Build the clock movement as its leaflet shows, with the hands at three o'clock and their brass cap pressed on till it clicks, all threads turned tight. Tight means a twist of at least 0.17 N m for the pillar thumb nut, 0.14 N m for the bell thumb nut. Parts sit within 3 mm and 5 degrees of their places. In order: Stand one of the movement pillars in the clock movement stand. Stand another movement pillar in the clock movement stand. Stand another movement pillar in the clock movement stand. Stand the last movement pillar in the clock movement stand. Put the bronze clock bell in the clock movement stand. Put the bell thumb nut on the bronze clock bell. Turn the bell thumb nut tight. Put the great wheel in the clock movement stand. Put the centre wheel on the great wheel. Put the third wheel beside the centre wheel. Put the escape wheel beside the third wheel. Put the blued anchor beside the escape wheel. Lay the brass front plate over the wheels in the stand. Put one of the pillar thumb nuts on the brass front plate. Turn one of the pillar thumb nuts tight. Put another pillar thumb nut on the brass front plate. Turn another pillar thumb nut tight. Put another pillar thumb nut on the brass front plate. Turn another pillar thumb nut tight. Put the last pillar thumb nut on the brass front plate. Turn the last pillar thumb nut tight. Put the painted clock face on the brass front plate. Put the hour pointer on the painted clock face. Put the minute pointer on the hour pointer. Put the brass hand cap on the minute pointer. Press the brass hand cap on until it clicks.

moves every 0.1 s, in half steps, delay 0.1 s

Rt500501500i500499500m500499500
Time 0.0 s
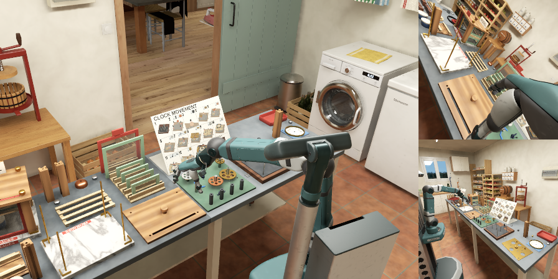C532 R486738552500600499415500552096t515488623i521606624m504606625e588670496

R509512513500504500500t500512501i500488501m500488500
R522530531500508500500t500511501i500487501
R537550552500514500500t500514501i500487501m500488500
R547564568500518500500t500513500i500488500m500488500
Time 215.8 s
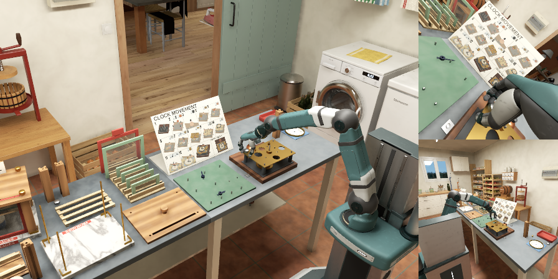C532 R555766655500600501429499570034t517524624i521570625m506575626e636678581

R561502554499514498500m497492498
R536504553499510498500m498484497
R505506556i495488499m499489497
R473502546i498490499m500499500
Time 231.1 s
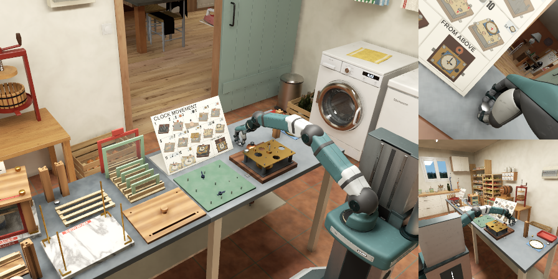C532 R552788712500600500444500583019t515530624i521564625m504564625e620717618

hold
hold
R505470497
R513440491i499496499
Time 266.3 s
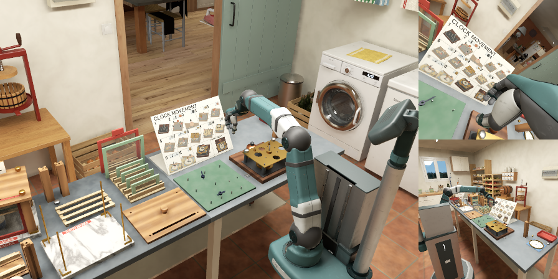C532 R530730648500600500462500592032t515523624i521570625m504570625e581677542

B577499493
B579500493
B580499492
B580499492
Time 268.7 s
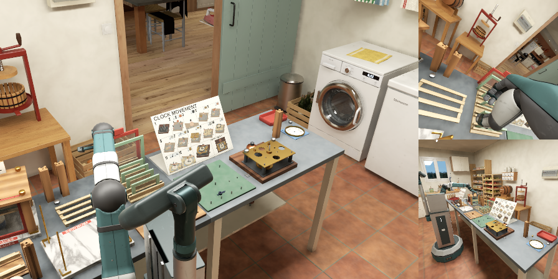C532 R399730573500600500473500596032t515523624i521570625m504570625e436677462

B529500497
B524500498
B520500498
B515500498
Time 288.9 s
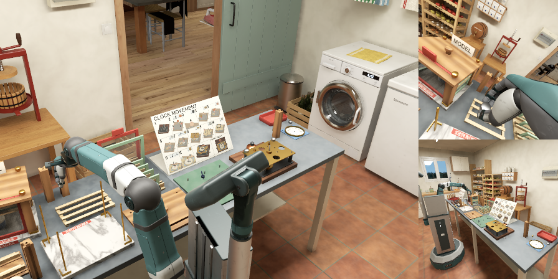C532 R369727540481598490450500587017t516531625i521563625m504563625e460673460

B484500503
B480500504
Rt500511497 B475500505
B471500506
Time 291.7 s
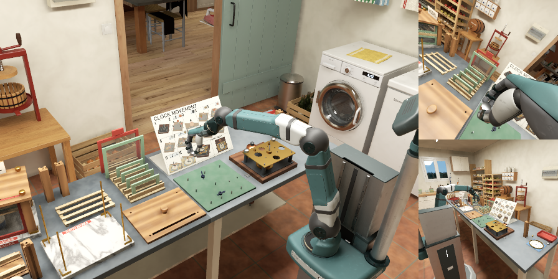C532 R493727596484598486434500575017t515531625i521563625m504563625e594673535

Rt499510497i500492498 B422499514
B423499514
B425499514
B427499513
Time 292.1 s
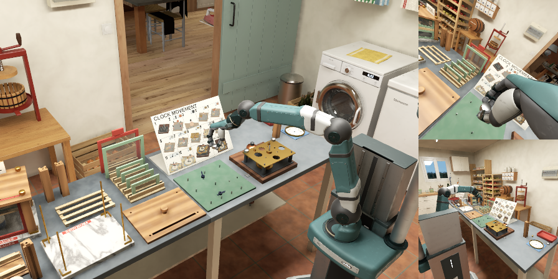C532 R515727610484598485431500572017t514531624i521562625m504563625e619673553

B429499513
Rt502511498i500494499 B431499512
B434499511
B437499511
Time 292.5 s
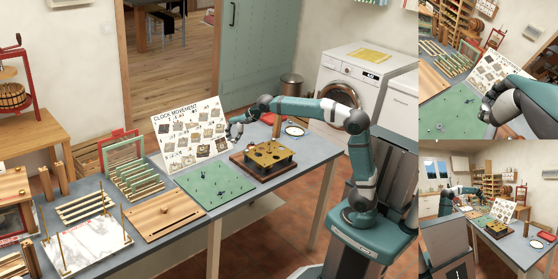C532 R535727624485598485428500569017t514531625i522562626m504563625e642673570

Rt501509498i499494498 B440499511
B443499510
Rt501508498i499495498m500497499 B446499509
B450500508
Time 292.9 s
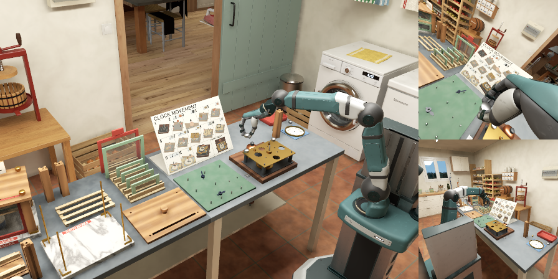C532 R552727636486598484426500567017t515531625i522563626m504564625e660673586

B454500507
B457500508
B461500508
B466500507
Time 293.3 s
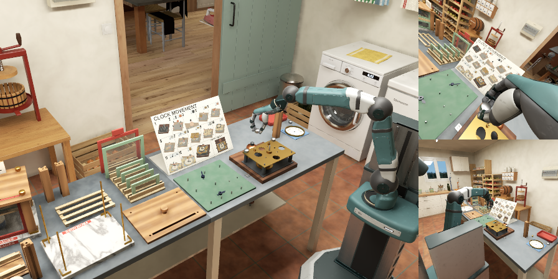C532 R564727645486598484424500565017t515531625i522563626m504564625e674673599

B470500506
B475500505
B479500504
B483500504
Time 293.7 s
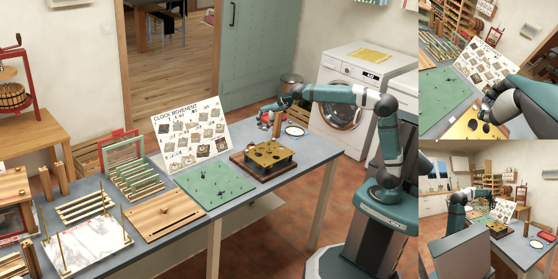C532 R572727652486598484423500564017t515531625i522563626m504564625e684673607

B488500503
R500500500 B493500502
B497500499
B499500488
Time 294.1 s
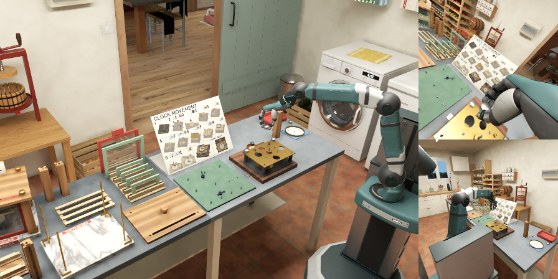C532 R575727654486598484423500564017t515531625i522563626m504564625e687673611

B500500471
R501500502 B500500452
R501500502 B500500440
B500500436
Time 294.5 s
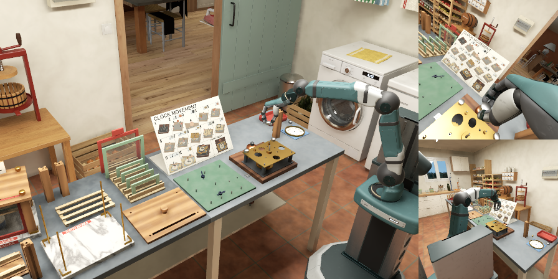C532 R579727667485598485429500571017t515531625i522563626m504564625e688673613

R501498502 B500500441
B500500452
R500500500t502508498 B500500469
hold
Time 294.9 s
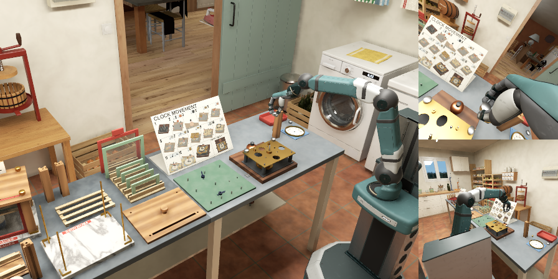C532 R590727689483598488441500581017t515531625i522563626m504564625e688673619

R498500497
hold
hold
hold
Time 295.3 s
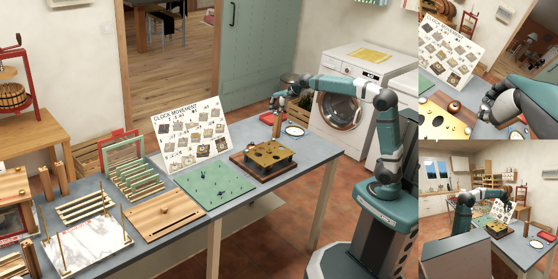C532 R590727690482598488442500581017t516531625i522563626m504563625e688673620

R493514478500496500500t501509498i499494498
R487528454500492500500
R479542430500486500500
R475550418500484500500i500493498
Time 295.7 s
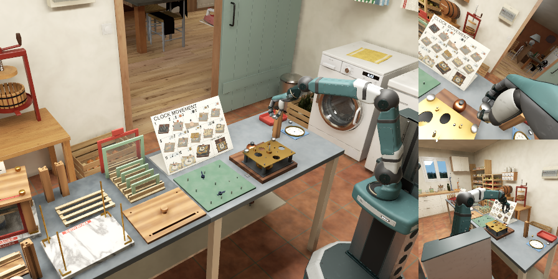C532 R589731684483598487439500579017t516531625i521563625m504563625e689673618

R471556411500482500500
R472556408500482500500t500510497
R472554408500482500500t500511497
R472556408500482500500
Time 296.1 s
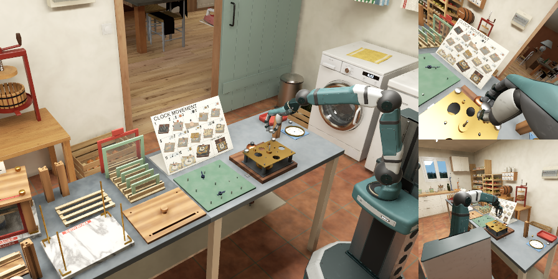C532 R583742666485598485429500571017t516531625i522563625m504563625e690672615

R472556408500480500500i499492498m500496499
R472556408500480500500
R472554408500482500500
R474550414498484501500
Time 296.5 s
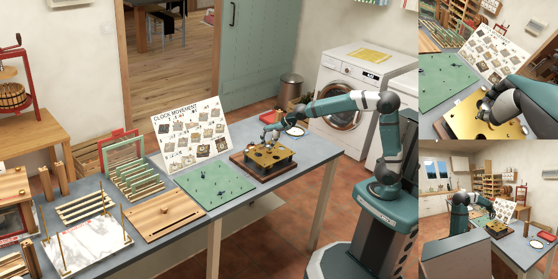C532 R578754649487598484420499560017t515531625i521563626m504563625e688672613

R480544435498488501500
R487538457500492500500
R493524475
R497508490500498500500
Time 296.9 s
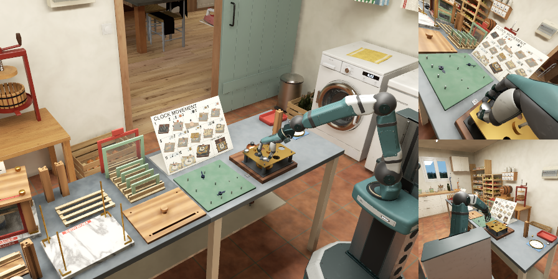C532 R575762637488598482415500553017t515531625i521563626m504563625e683673611

hold
hold
R502504499498500497500
R502508499498500494500
R502510499
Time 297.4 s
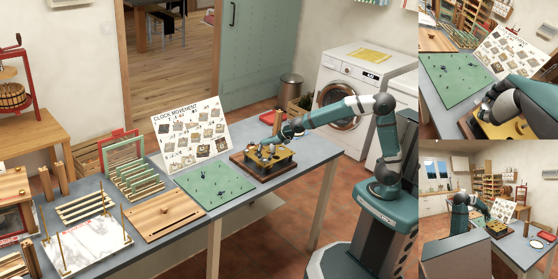C532 R574763636489598482415500553017t515531625i521563626m504563625e683674611

R500510500
R502508499
R500510500
hold
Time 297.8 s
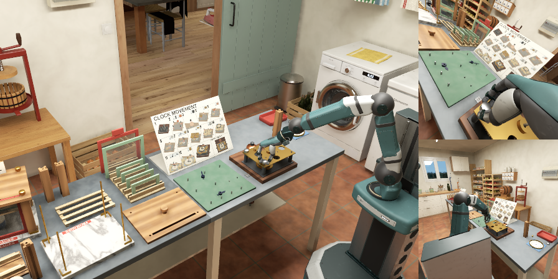C532 R575765636491598481415502553017t515531625i521563626m504563625e681674612

hold
hold
Rt501508498i500495499m500497499
Rt500503500i500498500m500499500
Rt500499500i500501500m500501500
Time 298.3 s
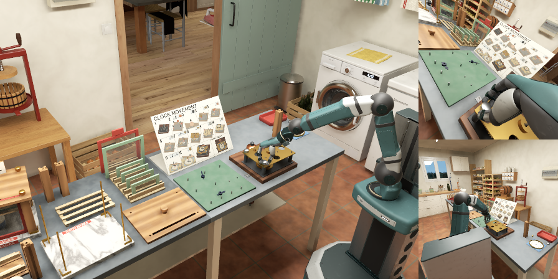C532 R575766636491598481415502553017t515531625i522563626m504563625e681674612

Rt500497500i500503500m500503500
Rt500496500i500505500m500505500
R500500500t500492499i500508500m500508500
Rt500494499i500505500m500505500
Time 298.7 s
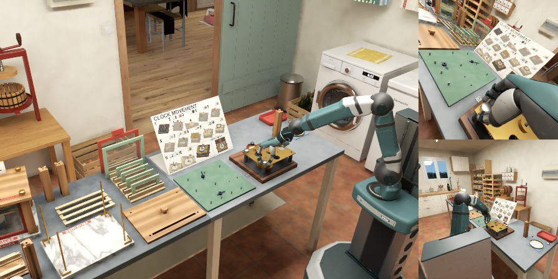C532 R575766636491598481415502553025t515527625i522566626m504567626e681674612

Rt500497499
Rm501500500
hold
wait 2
R500500500504494499500
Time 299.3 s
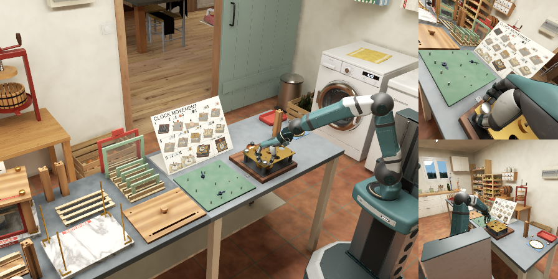C532 R575766636491598481415502553033t515523624i522570626m504571626e681674612

R500500500509486498500
R500500500515480496500
R500500500516478495500
R500500500516476495500
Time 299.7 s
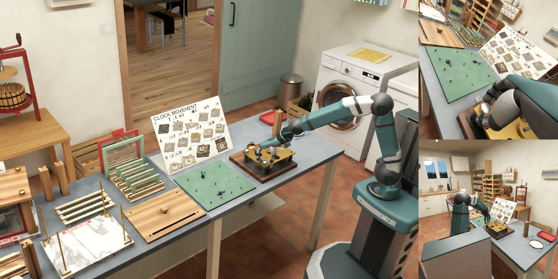C532 R575766637494599488410500544033t515523624i522570626m504571626e681674612

R500500500515478493500
R500500500514480495500
R500500503512484496500
R506500524506494498500
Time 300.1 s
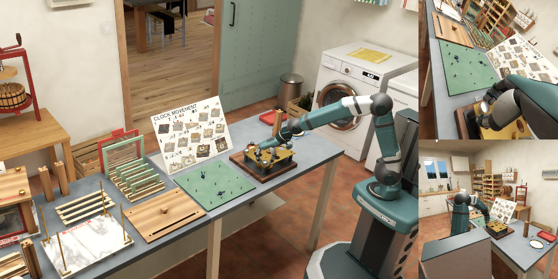C532 R575766637499600498405500530033t515523624i522570626m504571626e680674612

R507500542502504499500
R490500536500506500500
R468500514500500500500
R466500486500494500500
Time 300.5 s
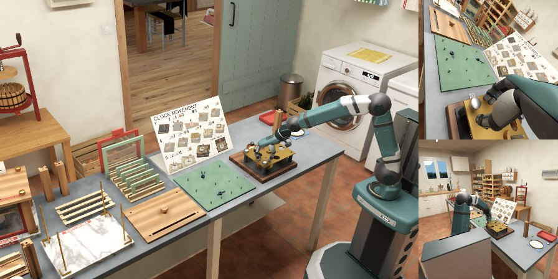C532 R574766643500600500405500531033t515523624i522570626m504571626e679675613

R477500464500492500500
R485498451501490502500t502501500
R486500445500490500500t508503501m500499500
R504500449498492501500t515508501
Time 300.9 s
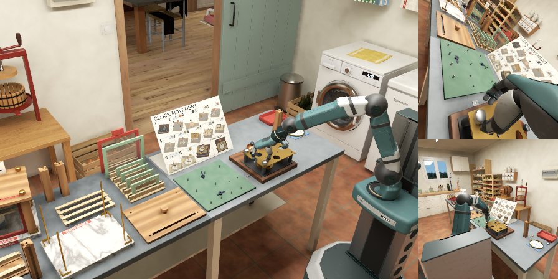C532 R570766637500600500403500525042t501514623i522570626m504571626e676676613

R525500460t518515501
R546500477t506508499
R548498491t500501500
R536500517500504500500t497498500
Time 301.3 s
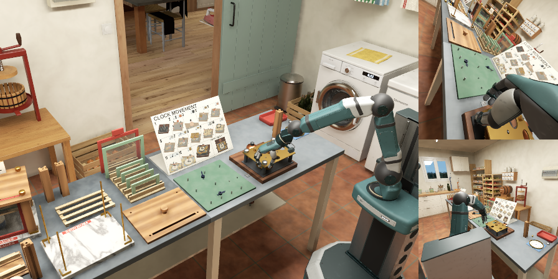C532 R575766630499600500402500522030t519526624i522570626m504570626e680674610

R524502544500510500500t497498500
R520502563499514498500
R523500569499514498500m498489497
R503500556499510498500i498493499m499488497
